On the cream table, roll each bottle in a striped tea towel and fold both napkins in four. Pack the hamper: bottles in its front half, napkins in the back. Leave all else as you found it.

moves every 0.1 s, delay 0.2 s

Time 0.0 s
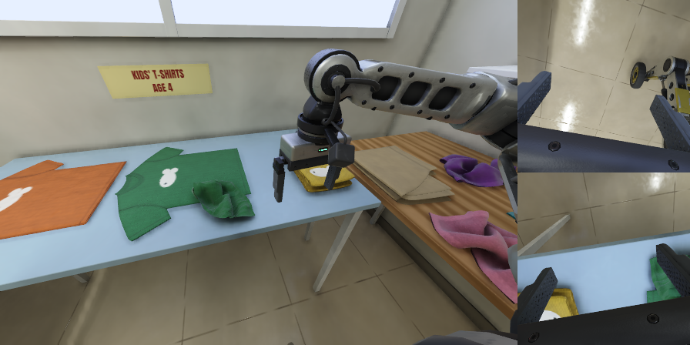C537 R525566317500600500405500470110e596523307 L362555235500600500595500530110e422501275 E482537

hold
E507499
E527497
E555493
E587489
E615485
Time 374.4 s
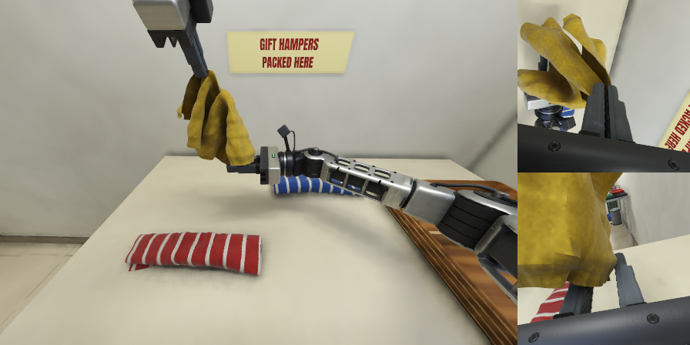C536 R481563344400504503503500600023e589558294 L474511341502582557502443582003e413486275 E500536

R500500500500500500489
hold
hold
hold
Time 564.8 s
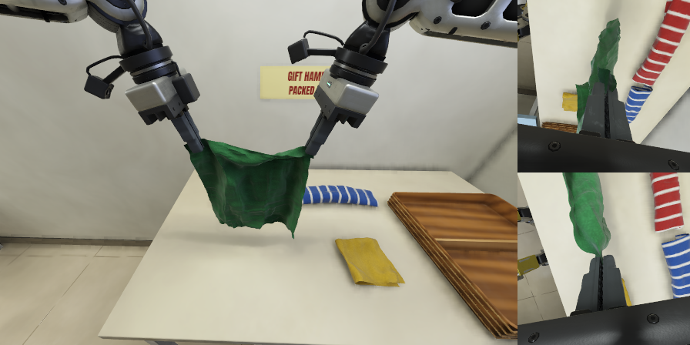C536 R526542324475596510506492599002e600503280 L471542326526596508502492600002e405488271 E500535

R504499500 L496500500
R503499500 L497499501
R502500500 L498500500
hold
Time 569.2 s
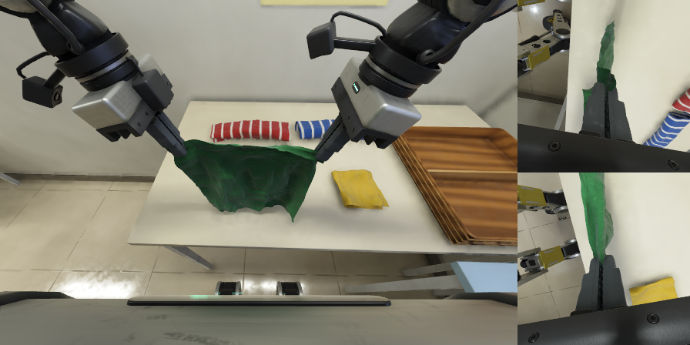C555 R527560298474597501504500600002e611505278 L467560300526597499504500600002e390494269 E500554

R501511518 L500511518
R501509520 L501508521
R501508521 L501508521
R501508521 L500508520
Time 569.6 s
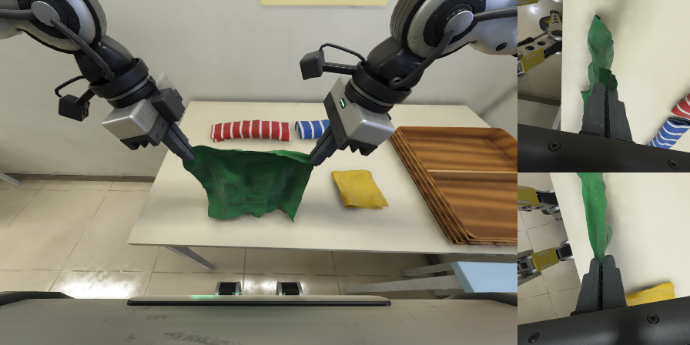C555 R527567304474597501504500600002e609508281 L468567306526597499504500600002e392496275 E500554

R501509520 L500509520
R501510519 L501510520
R501510519 L501510519
R501511519e493502507 L500510519
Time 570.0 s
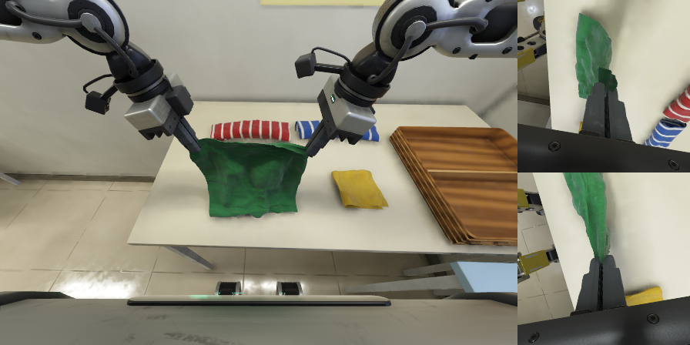C555 R528571313474597501504500600002e607510284 L468571315526597499504500600002e395499280 E500554

R501511519 L500511519e510503511
R501511519 L500512519
R501512519 L501511518
R501512519 L501512518
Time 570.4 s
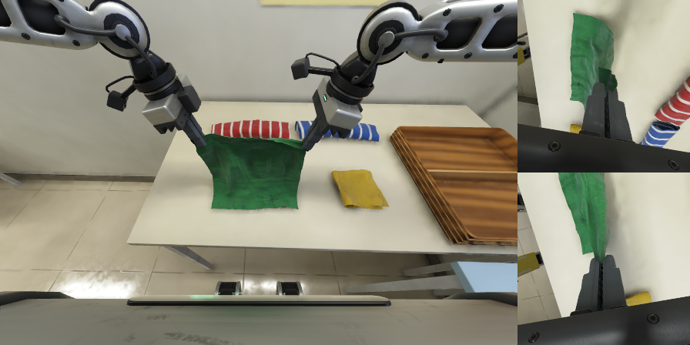C555 R528575322474597501504500600002e605512287 L468575324526597499504500600002e399500285 E500554

R501512518 L500512518
R501512518 L500512518
R501512518 L501512518
R501513518 L501512518
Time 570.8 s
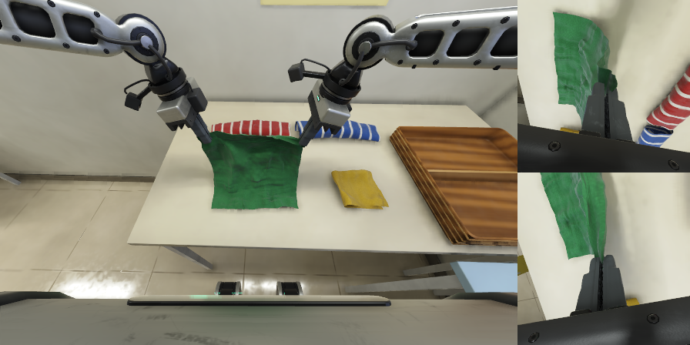C555 R528581330474597501504500600002e602515291 L469581332526597499504500600002e403504290 E500554

R501513517 L500513518
R501513517 L500513518
R501512518 L500513518
R501513518 L500513517
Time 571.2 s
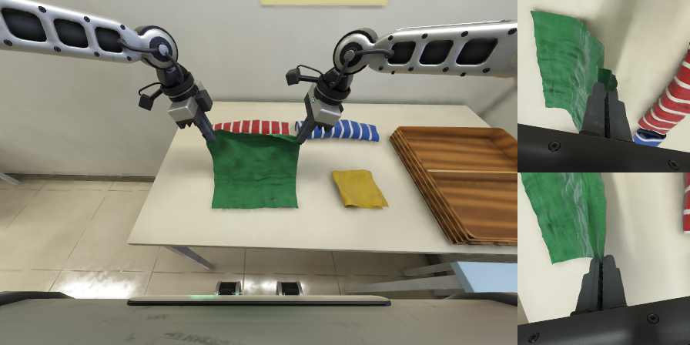C555 R529587338474597501504500600002e598519294 L469587340526597499504500600002e407509294 E500554

R501513518 L500513517
R501513517 L501512518
R501512517 L501512518
R501511515 L500511515
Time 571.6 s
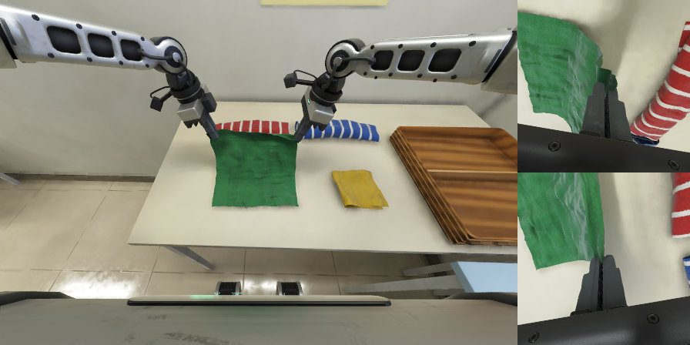C555 R529592346474597501504500600002e594523297 L469592348526597499504500600002e411514298 E500554

R501510513 L500510513
R500507509 L500507509
R500504506 L500504506
R500502503 L500502503
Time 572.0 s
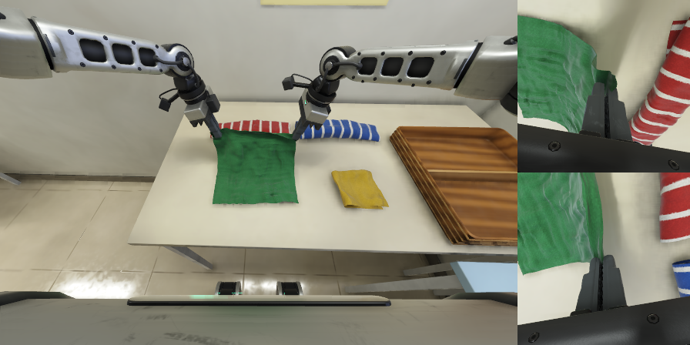C555 R529597352474597501504500600002e590526299 L470597354526597499504500600002e415519301 E500554

hold
hold
hold
R500499498 L499499498
R500499496501500500500 L499498495501499500500e497493498
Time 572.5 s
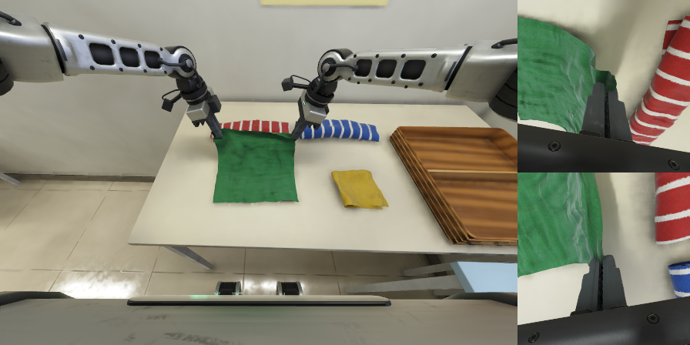C555 R529598353474597501504500600002e589527300 L470598355526597499504500600002e416519301 E500554

R501499493503501500500 L499498492502499499500
R500499490503501501500 L500497490503499499500
R500499488503501501500 L499496487503499498500
R500499487504501501500e511492493 L499496484503499498500
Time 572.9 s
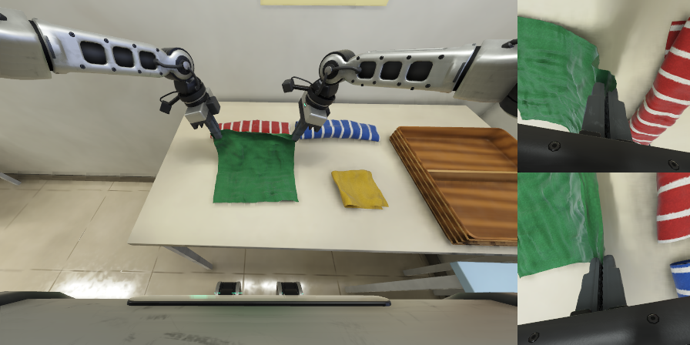C555 R529597350473596504505497600002e593526298 L469597352527596502503497600002e413516299 E500554

R500499485505501502500 L499496483504499498500
R500499485505501502500 L499496483504499498500
R500500486504501502500 L499497484504498498500e483499489
R500503486504501501500 L499499484504498498500e483502489
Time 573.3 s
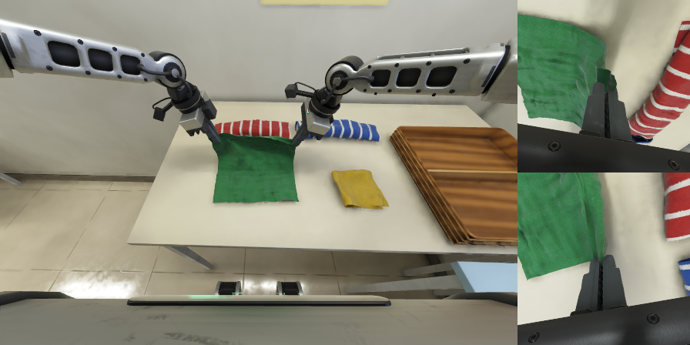C555 R529597344471595512507490599002e598523294 L469595345530595508501491600002e406512295 E500554

R500505486504502501500 L499503484504499498500e485504490
R500506487504502502500 L499505485504499498500e485506490
R501507488503501502500 L499507485503499498500e487506491
R501509488503501502500 L499508486503498498500e487509491
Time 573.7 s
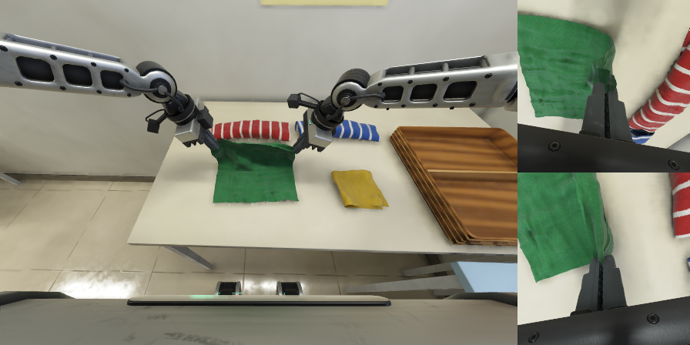C555 R529599338469593519510484598002e603523291 L469596338532593515499485599002e399514290 E500554

R501510488503501502500 L498509486503498498500e487512491
R501509489503501502500 L498510486504499498500e488510491
R501509489504502501500 L498510486504499498500e489508491
R502510489504502501500 L499510486503498497500e489511491
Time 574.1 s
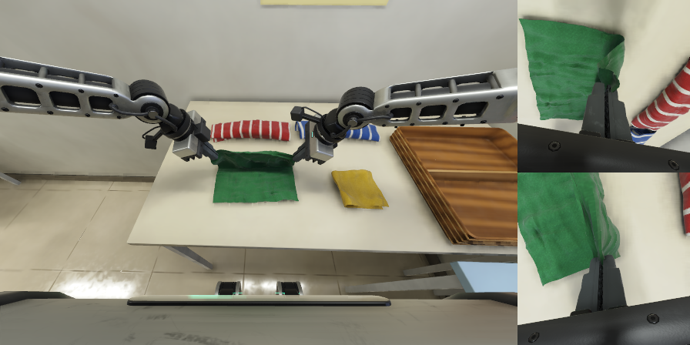C555 R529602333465591523512479597002e606525288 L469600332535591521496479598002e394518286 E500554

R502510489503501502500 L499510486503498497500e487516489
R501511489503501502500 L498511487503499498500
R502512490503502501500 L498512488503499498500
R502511491503502501500 L498513488503498498500
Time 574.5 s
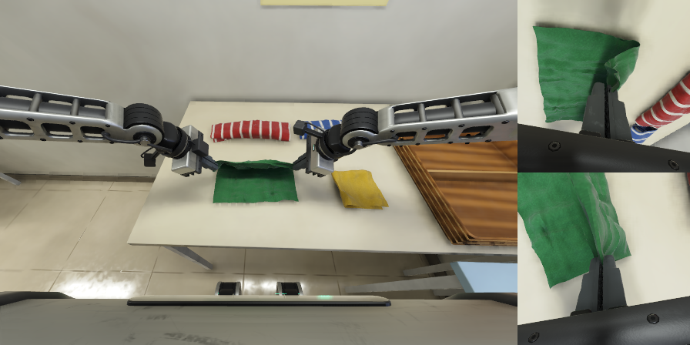C555 R528606328463588529514475596002e609528286 L469604326539588526493475596002e389524282 E500554

R502512491503502501500 L498514489503498498500
R502512491504502501500 L498514490503498498500
R502512491504502502500 L498514490503498498500
R503512491503502502500 L498514490503498498500
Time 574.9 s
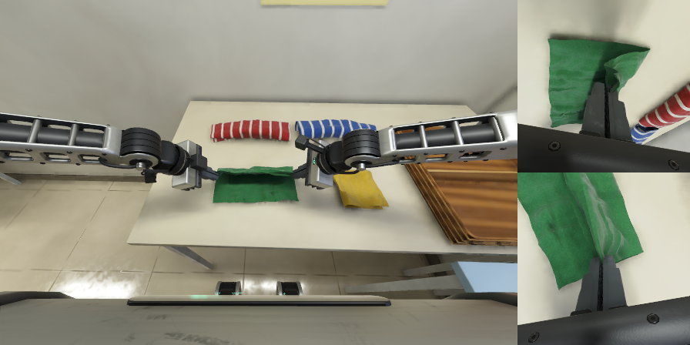C555 R528611323461586534517470594002e611533283 L469609320541586531490470595002e386530279 E500554

R503512491503502501500 L498514489503498499500
R502512492503502501500 L497514490503498499500
R503511493503502501500 L498513491503499498500
R503509494503502501500 L498511492502499499500
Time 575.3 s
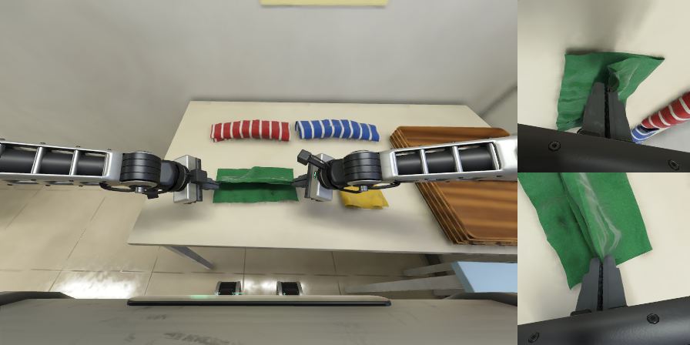C555 R528616319459582539520467592002e614540279 L469615316543583536486466593002e384536276 E500554

R503507496502502500500 L497508495501499499500
R503506498 L497506497501499500500
R503504500501501499500
hold
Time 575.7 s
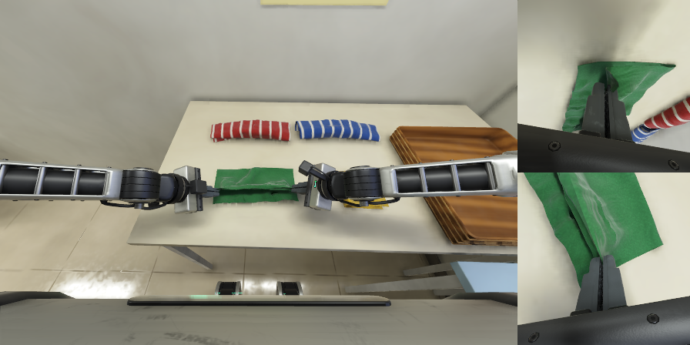C555 R528619316458581542522465591002e615543277 L469618313545581539485464592002e383540273 E500554

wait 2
R503501501 L498502500
L498503500
R502501500 L498504499
R502502499 L498505499
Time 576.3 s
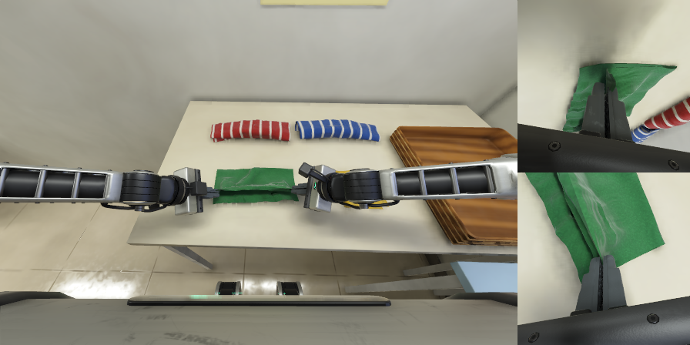C555 R528619316458580542522464591002e615544277 L469619313545581539485464592002e383541273 E500554

L499504499
R502501500 L499503499
hold
hold
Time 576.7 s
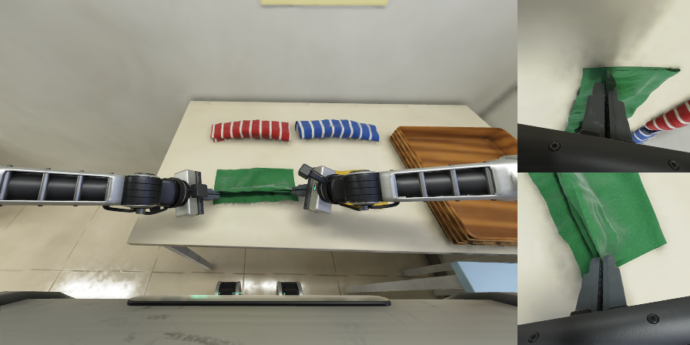C555 R528619315458580542522464591002e615544277 L469620312544581539485464592002e383542273 E500554

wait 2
R502501502500501499510 L498502501500500500510
R502501502500501499508 L498502501500500500508
R501500501500500500500
hold
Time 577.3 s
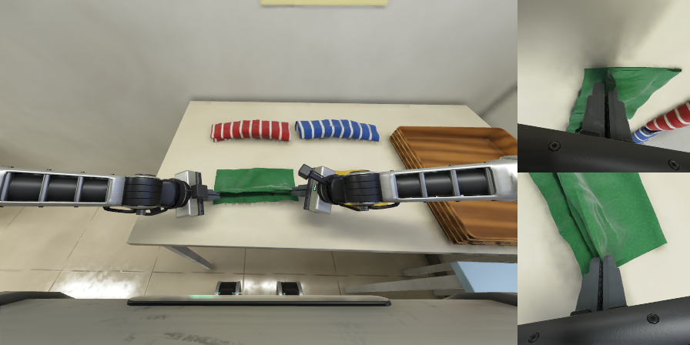C555 R529619316459581543523464590012e615544277 L469621312545581539485464592012e383542273 E500554

R500500501500500500512 L500500500500500500507
hold
R500500500
hold
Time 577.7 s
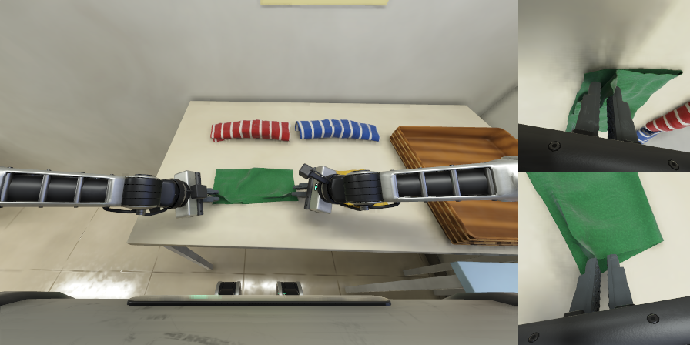C555 R529619316459581542523464590022e615544277 L468621312545581539485464592017e383542273 E500554

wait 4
R501500500499500500500 L498499500
R504499500498499500500 L496498500498501501500
R507497499497498500500 L492498500497501501500
R509496499496498500500e504486499 L489497500496502500500e496492493
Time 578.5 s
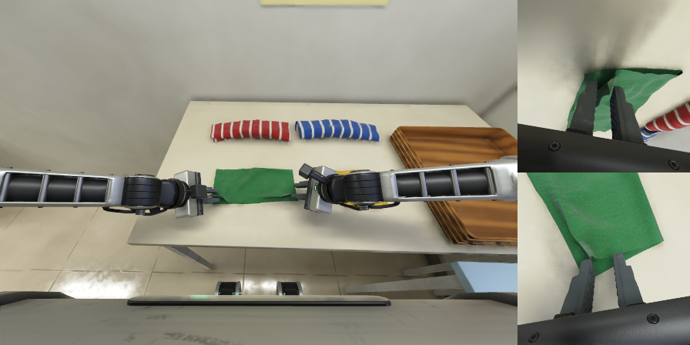C555 R529619316459581542523465591022e615543276 L468620312545581538485465592017e383541272 E500554

R510495499495497500500e504482499 L487495500495503500500e494491491
R511493499495497499500e504480499 L486493501494503501503
R510491500493497498500e502480501 L488490501494503502500
R508489501492497497500e499483503 L491488502494503504500
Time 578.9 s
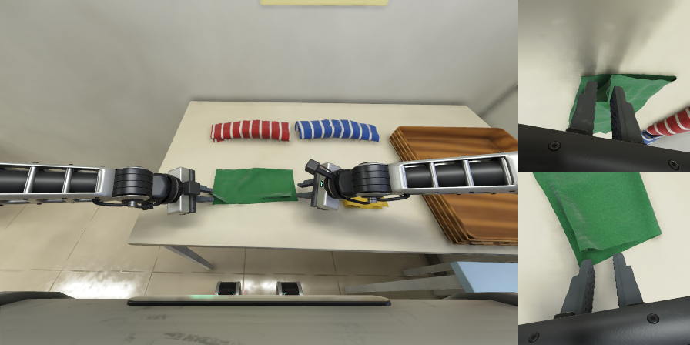C555 R533617315457583535519471594022e617536275 L463619312545584531488471595018e380536270 E500554

R507488502492497496500e497484505 L492487503493503505500
R505487502492496496503e497487504 L493486503493503505503e501490503
R504487502492496496500 L494485503493503505500
R504487501492497496500 L494486502493503505500
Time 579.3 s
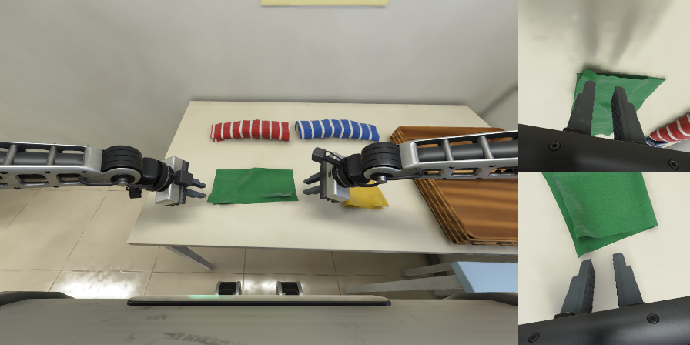C555 R537612316460589523513481597022e617529277 L459613313541589521494480598023e380530271 E500554

R504489501493497496500 L494487503494502504500
R504491501494497497500 L495489502495502503500
R502493500495498498500 L497492501496502502500
R501495501497499498500 L498495501498501502503
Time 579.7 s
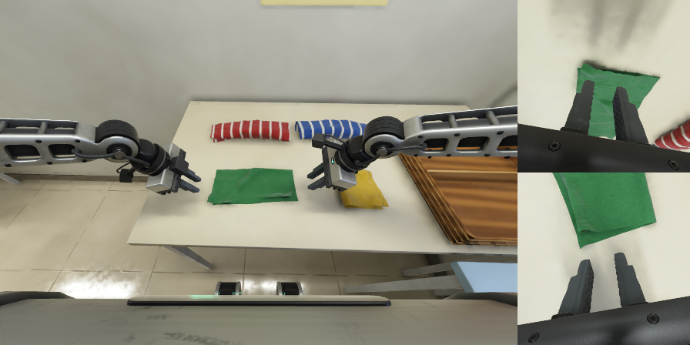C555 R539607316464593511507491599025e615525279 L456607314536593511499489599023e381527272 E500554

R501497501
R501499500
L500500500
hold
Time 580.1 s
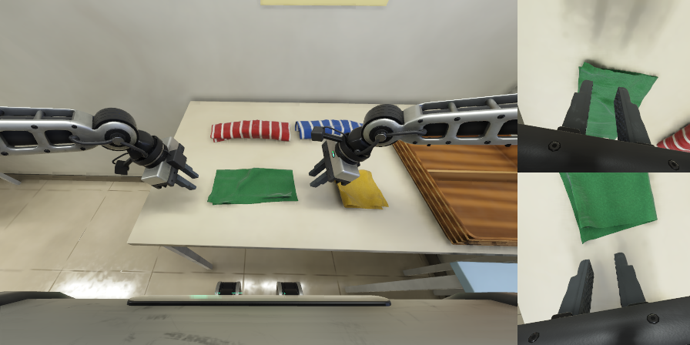C555 R539605317466594507506495600025e615524279 L455605315534594508501492600026e382526273 E500554

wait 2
R501500500 L502500500499498500500
R503499501 L503500501498496501500
R506498502499500499500 L505500502498494501500
R508497503499500498500 L508500503498491502503
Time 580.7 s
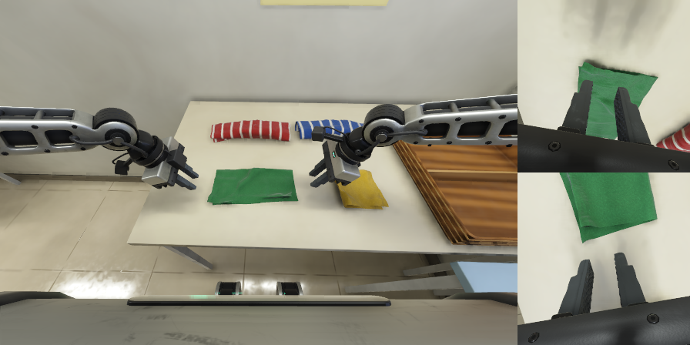C555 R540605316466594507506495600025e615524279 L456605315534594507499493600026e382526274 E500554

R510496504500500498500 L510500503497488502500
R511496504500500498500 L511500504496486503500
R511496504499499498500 L511500504496486503500e514494517
R512496504499500497500 L512500504496486503503
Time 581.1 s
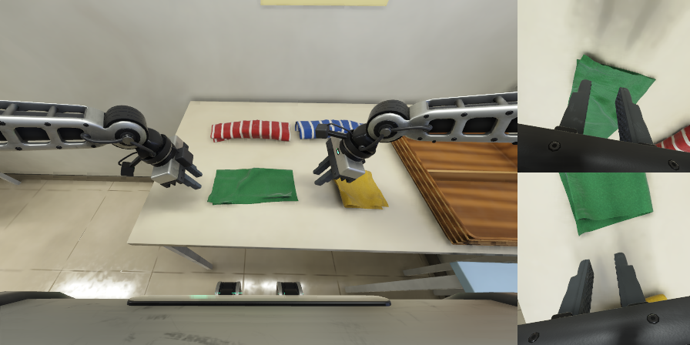C555 R544604318469595506506495600025e616524277 L459605316530595508484497599029e386525279 E500554

R512495504 L512500504496485503500
R512495504500500498500 L511500503496485503500
R511496504500499497500 L511500503496486503500
R511496504499500497500 L512500503496486503503
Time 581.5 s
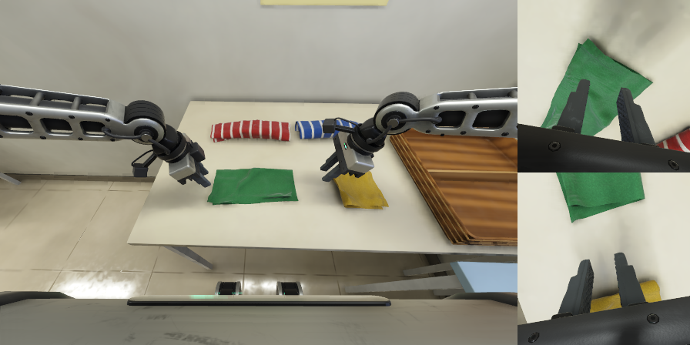C555 R549602320472596505506496600025e617523275 L465605317523597508462501593032e392523286 E500554

R511495504499500498500 L512500503495486503500
R512495504499500498500 L512500503496486502500
R512496504500500498500 L511500503496485502500
R511496504500500498500e501495497 L511500503496485503504
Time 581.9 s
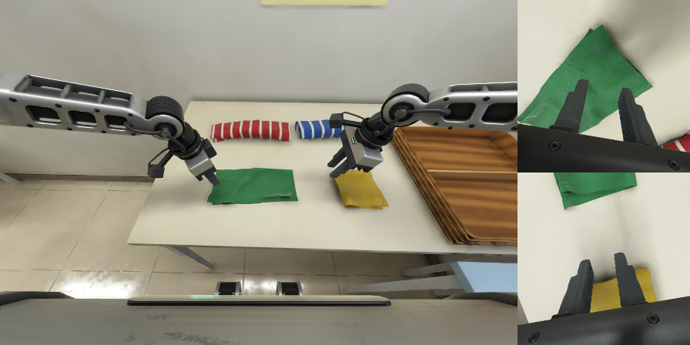C555 R554600321475597504505497600025e618522274 L470605319517598506443505582035e399523292 E500554

R511495505499500497500 L512500503496486503500e518497512
R512495505499500497500 L512500503496486503500e517496511
R512496504 L512501503496486503500e518498511
R512496504500500498500 L513502503497485503500
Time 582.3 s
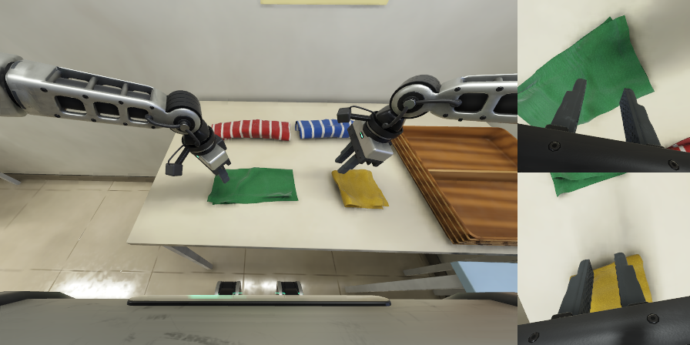C555 R559597323479598503505498600025e618519273 L475605320512599503426507567039e407522297 E500554

R512496504499500497500 L514503503498485503500
R511496504499500497500 L514504502498485502500
R511495504 L515505503498485502500
R512495504500500498500 L516506503499486502500
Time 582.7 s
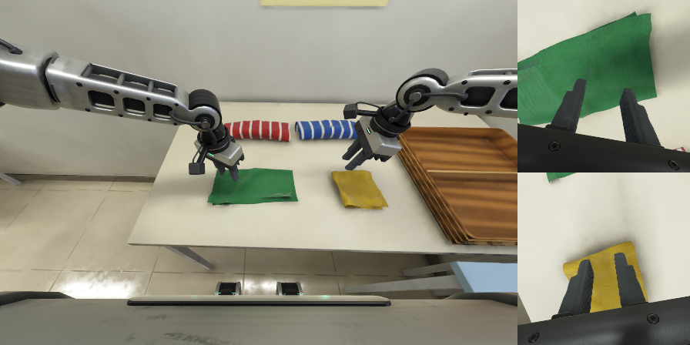C555 R564596325482598502505498600025e619519272 L481607321507600501412506548039e415523301 E500554

R512496504499500497500 L517507502500486502500
R511496504 L516507502500485502500
R511495504500499498500 L516507503500485502500
R512495504500499497500 L516508502500485502500
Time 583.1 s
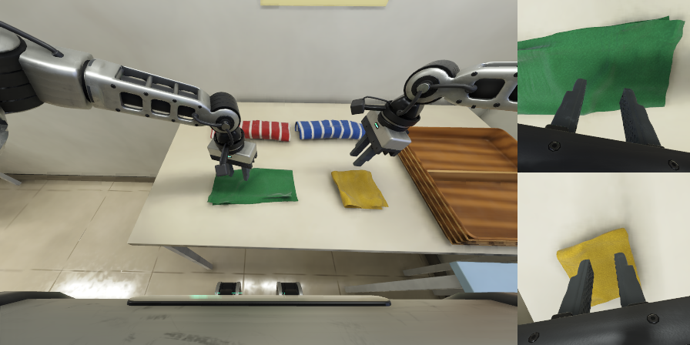C555 R569594327486599502505499600025e619519271 L488610322504600500404504527039e423525305 E500554

R512495505499500497500 L516513502499485502500
R511496504499500498500 L514518502499487502500
R509496504500500498500 L508521501500492501500
R508497503 L503521500
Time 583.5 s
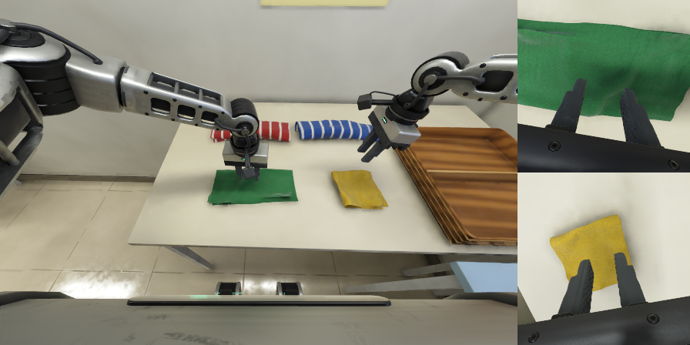C555 R574592329489599501504500600025e620518271 L495614324501600500400501504039e433530307 E500554

R506497502500500499500 L501517500
R505499501 L500512501
hold
L500501500
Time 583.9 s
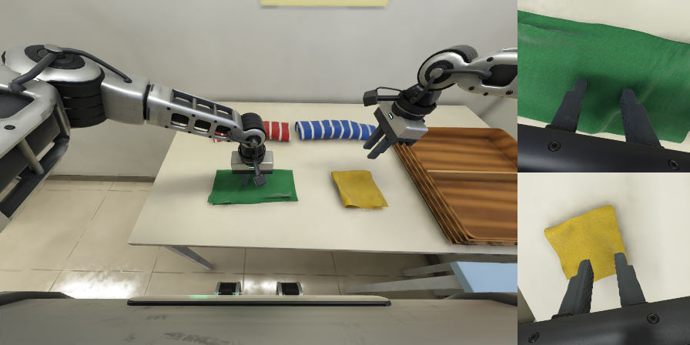C555 R578591330491600501504500600025e620518270 L497623324500600500400500500039e435534307 E500554

R500500500
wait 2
L500501500
L500503500
hold
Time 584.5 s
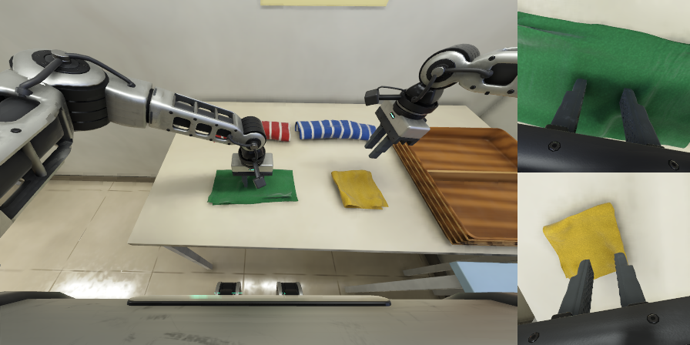C555 R578591330491600501504500600025e620518270 L496623324500600500400500500039e435535307 E500554

L500502500
L500502500
L500502500
L500502500
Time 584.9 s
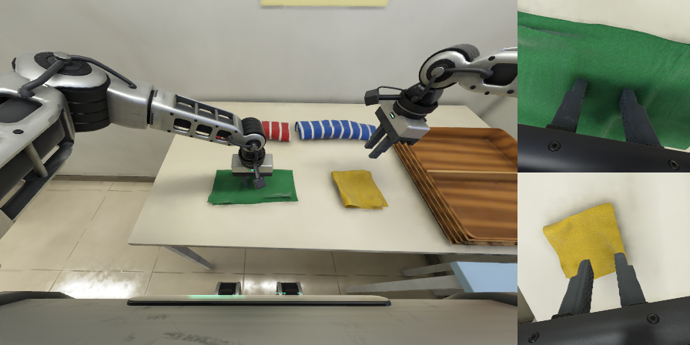C555 R578591330491600501504500600025e620518270 L496625324500600500400500500039e435535307 E500554

L500502500
L500502500
L500502499500500501497
L500503499
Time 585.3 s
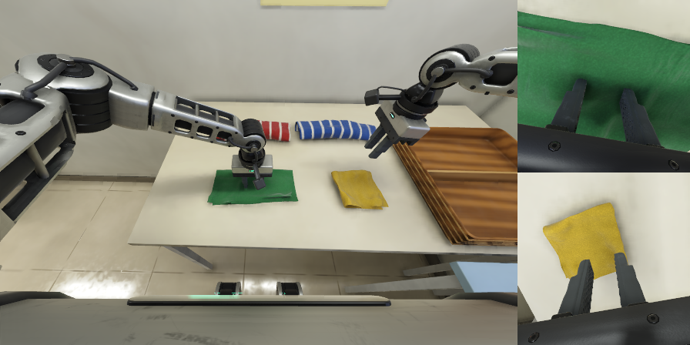C555 R578591330491600501504500600025e620518270 L496625324500600500400500500039e435536307 E500554

hold
hold
L499503500499500500495
hold
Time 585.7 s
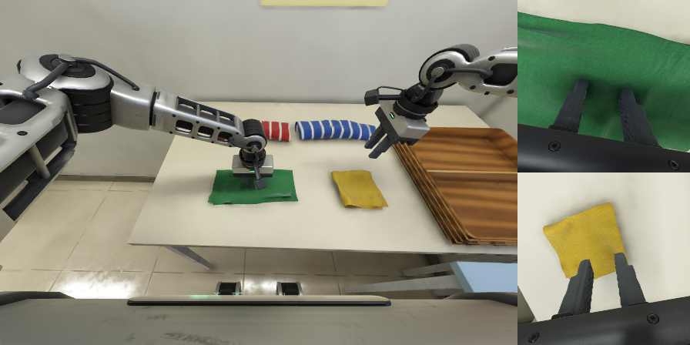C555 R578591330491600501504500600025e620518270 L497625324500600500400500500036e436536307 E500554

L499504500500500500495
hold
L499503499500499500496
hold
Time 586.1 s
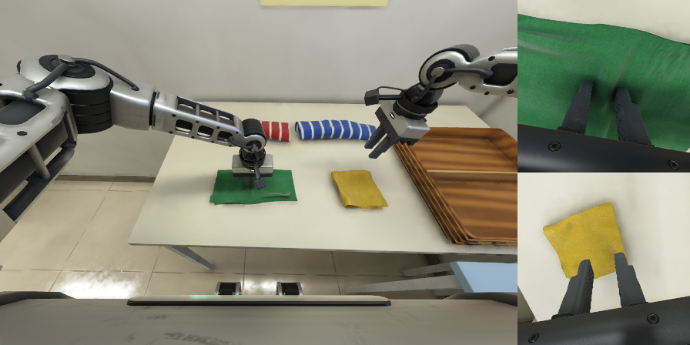C555 R578591330491600501504500600025e620518270 L497625324500600500400500500027e435536307 E500554

L499504500500500501495
hold
L499503499499500500495
hold
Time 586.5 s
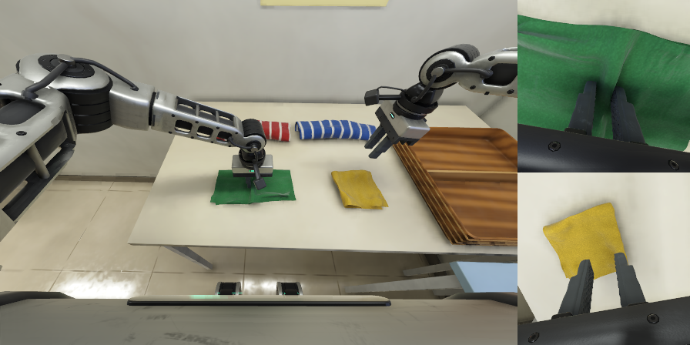C555 R578591330491600501504500600025e620518270 L497625324500600500400500499018e436536307 E500554

L499504499500500500496
hold
L499504499500500500497
hold
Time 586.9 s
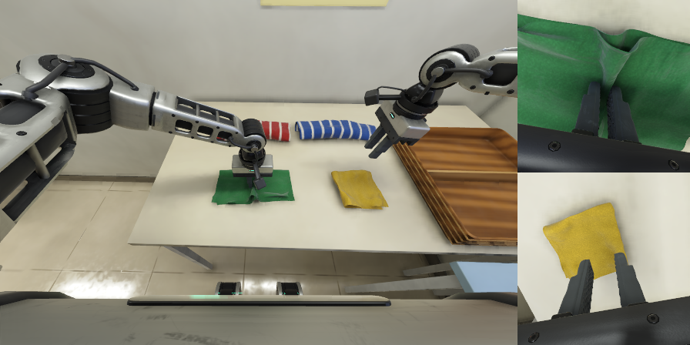C555 R578591330491600501504500600025e620518270 L497625324500600500400500499010e435536307 E500554

hold
L499504499499500501500
hold
hold
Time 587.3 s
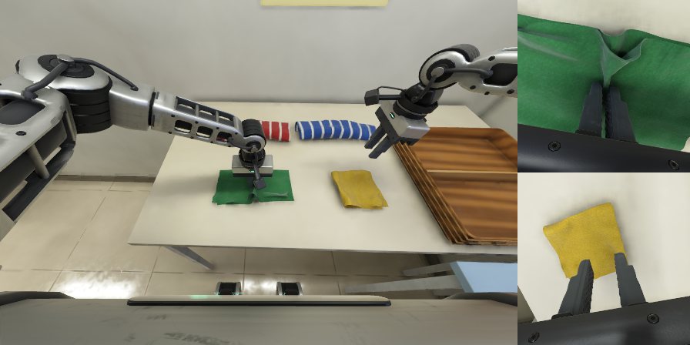C555 R578591330491600501504500600025e620518270 L497625324500600500400500499006e436536307 E500554

hold
hold
hold
L499505499
hold
hold
hold
L499504499
hold
hold
hold
hold
L499505499
hold
hold
hold
L499504499
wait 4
L499505499
hold
hold
hold
L499504499
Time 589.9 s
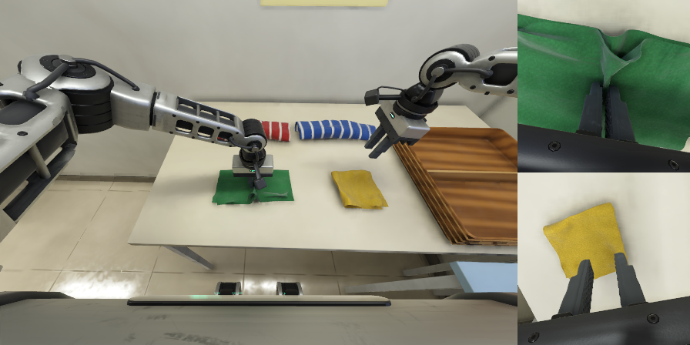C555 R578591330491600501504500600025e620518270 L497625324500600500400500499006e436536307 E500554

hold
hold
hold
L499505499
hold
hold
hold
L499504499
hold
hold
hold
L499505499
hold
hold
hold
L499504499
hold
hold
hold
L499505499
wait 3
L499504499
hold
hold
L499500500500500500500
L499500499
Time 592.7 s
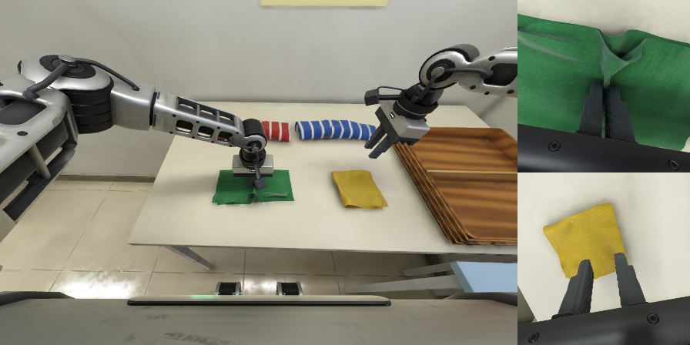C555 R578591330491600501504500600025e620518270 L497625324500600500400500499006e436536307 E500554

L499496499500500500495
L500492499
L500488501
L500486501
